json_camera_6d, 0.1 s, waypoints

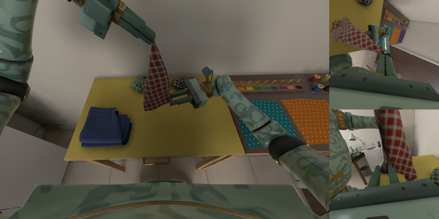R 26 -38 464, -96 27 -12, -29 -81 50, 21. L -36 -164 273, 77 33 55, 64 -41 -65, 1. Base. Head 0 58. Camera 1306, 0 -53 -85
{"right": {"position": [0.026, -0.038, 0.464], "rotation": [-0.034, -0.516, -0.856, -0.292, -0.814, 0.502], "gripper": 0.021}, "left": {"position": [-0.036, -0.164, 0.273], "rotation": [-0.009, -0.851, 0.525, 0.640, -0.408, -0.650], "gripper": 0.001}, "base": [0.000, 0.000, 0.000], "head": [-0.001, 1.011]}

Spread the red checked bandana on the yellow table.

{"right": {"position": [0.022, -0.037, 0.464], "rotation": [-0.037, -0.521, -0.853, -0.288, -0.811, 0.509], "gripper": 0.021}, "left": {"position": [-0.036, -0.164, 0.273], "rotation": [-0.014, -0.851, 0.525, 0.639, -0.411, -0.650], "gripper": 0.000}, "base": [0.000, 0.000, 0.000], "head": [-0.005, 1.011]}
